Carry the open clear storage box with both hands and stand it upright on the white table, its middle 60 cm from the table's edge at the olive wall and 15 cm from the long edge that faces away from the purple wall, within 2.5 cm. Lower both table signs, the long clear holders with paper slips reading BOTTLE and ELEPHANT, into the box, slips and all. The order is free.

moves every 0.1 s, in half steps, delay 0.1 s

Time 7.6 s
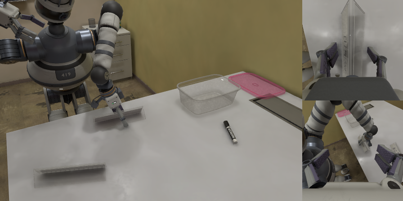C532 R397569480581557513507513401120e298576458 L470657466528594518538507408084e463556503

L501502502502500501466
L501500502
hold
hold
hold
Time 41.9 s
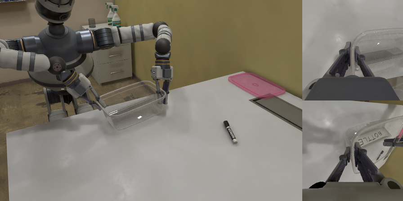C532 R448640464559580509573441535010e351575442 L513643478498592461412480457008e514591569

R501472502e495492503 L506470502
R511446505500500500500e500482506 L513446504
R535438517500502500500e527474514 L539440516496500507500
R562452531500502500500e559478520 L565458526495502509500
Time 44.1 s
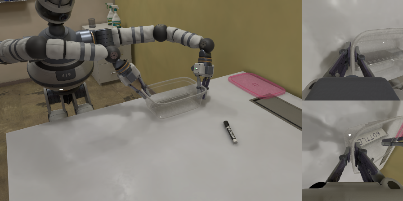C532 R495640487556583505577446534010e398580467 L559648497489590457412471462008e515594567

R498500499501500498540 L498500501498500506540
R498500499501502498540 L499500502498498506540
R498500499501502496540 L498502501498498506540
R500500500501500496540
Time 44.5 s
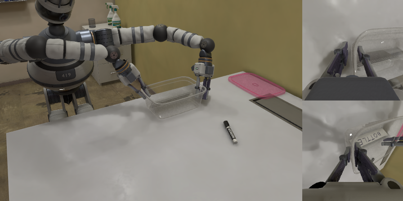C532 R494640487556583505577446533010e398580467 L559648498488589457413470461040e515594566

R502500499501500498540
R502500499501500498540
R502500501501500498540
hold
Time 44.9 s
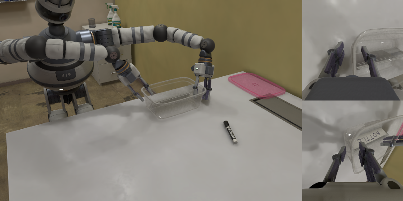C532 R494640486556582505577445533048e398580467 L559649497487589457413469461050e515594566

R500500500
hold
hold
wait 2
R484478497 L504472514
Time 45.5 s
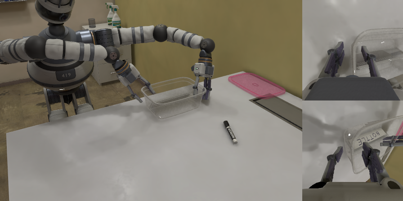C532 R494640486557582506577445533056e397580466 L559649497487589457413469461050e515594566

R468454496 L508440528
R449430495e454450473 L512410543
R437424494e440446469 L512400552500502500500
R422428487e426446463 L509398561
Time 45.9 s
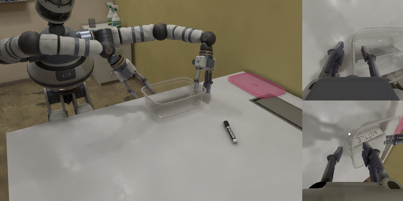C532 R488631486557582505576444533056e390571462 L561637503488589456413469461050e514591570

R411440484e417450463 L503404568
R403452481e413460463 L498428562
R408460481e414468468 L494452546
R424470481e428478476 L496476528
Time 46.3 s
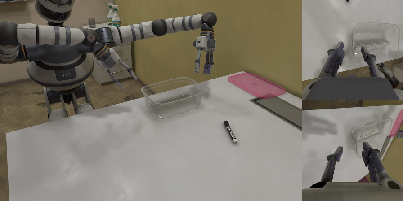C532 R473621483558581505576444533056e377564457 L562621514488589456413469462050e513589573

R448480486e450486485 L497488516
R471490493e473494492
R486494498e489498497
R494500500499500502500
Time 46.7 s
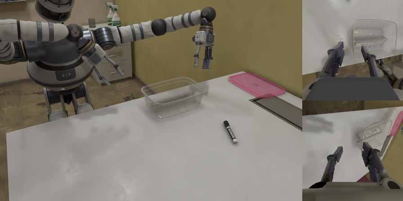C532 R462616480558582505576444533056e366561453 L561618518487589456413469462050e513589575

hold
R500500500 L500498500
hold
hold
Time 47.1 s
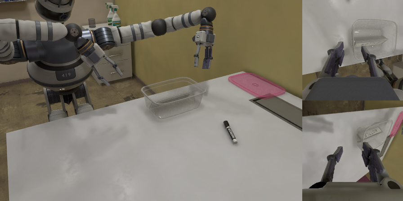C532 R461616480557582505577445533056e366560453 L561618518487589456413469462050e513589575

hold
hold
hold
hold
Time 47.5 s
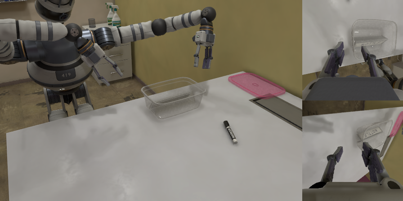C532 R461616480557582505577445533056e366561453 L561618518487589457413469462050e513589575

hold
hold
hold
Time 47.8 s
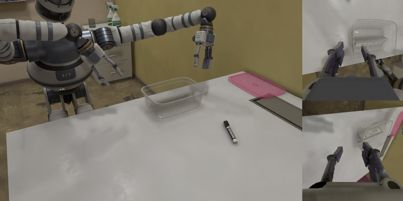C532 R461616480557582505577445533056e366561453 L561618518487589457413469462050e513589575

hold
hold
hold
hold
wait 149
done
